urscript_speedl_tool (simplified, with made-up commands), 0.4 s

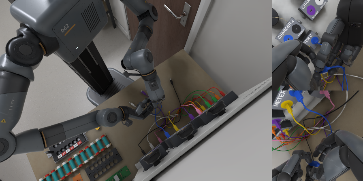R 11 741 196, 71 8 70, 25 90 -35, 25, tips 17 26 124, 25 68 124, 6 67 125, -13 40 66. L 37 743 203, 19 97 -13, -33 18 93, 0, tips 16 -33 107, 25 -55 109, 6 -45 64, -13 -42 57. Base. Camera 911, -7 94 33, 100 8 0

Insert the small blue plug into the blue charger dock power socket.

right: speedl(in_tool([0.000, 0.000, 0.004, 0.00, 0.00, 0.00]), a=5)
right: rq_move(197)
right: set_thumb([0.000, 0.007, 0.000])
right: set_index([0.001, -0.002, 0.000])
right: set_middle([0.000, -0.009, -0.001])
right: set_ring([0.000, 0.000, 0.000])
left: speedl(in_tool([0.000, 0.000, 0.000, 0.00, 0.00, 0.00]), a=5)
left: rq_move(255)
left: set_thumb([0.000, 0.000, 0.000])
left: set_index([0.000, 0.000, 0.000])
left: set_middle([0.000, 0.000, 0.000])
left: set_ring([0.000, 0.000, 0.000])
set_base([0.000, 0.000, 0.000])
